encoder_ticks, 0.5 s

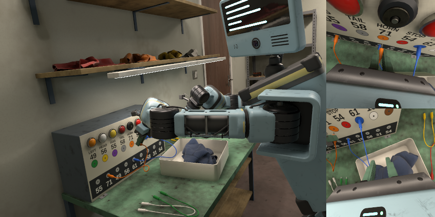R joints 100 18 -67 107 44 -103 73, 559 -48 212, 58 1 -82, -1 -100 -1, 30. L joints 118 24 -95 78 64 -67 61, 700 128 174, 57 0 -82, 0 -100 0, 11. Torso joints 418. Base. Camera -35 953 560, 56 -80 -20, -83 -55 -10
3184,2258,1290,3261,2552,873,2877,30,3393,2316,962,2930,2773,1284,2739,11,418,0,0,2048

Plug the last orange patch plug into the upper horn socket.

3184,2258,1290,3261,2552,873,2877,30,3386,2306,964,2902,2775,1293,2723,0,418,0,0,2048
